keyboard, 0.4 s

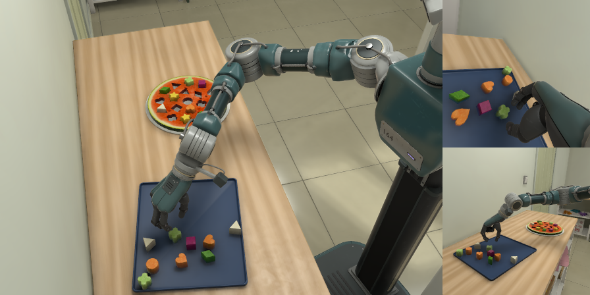R -123 997 659, 1 100 0, -73 0 -68, 32, tips 15 23 124, 23 70 125, 6 70 125, -10 40 66, -22 39 59. Base. Camera 1067, 0 74 67, 100 0 0

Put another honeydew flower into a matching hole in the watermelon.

> f8 s12 x1
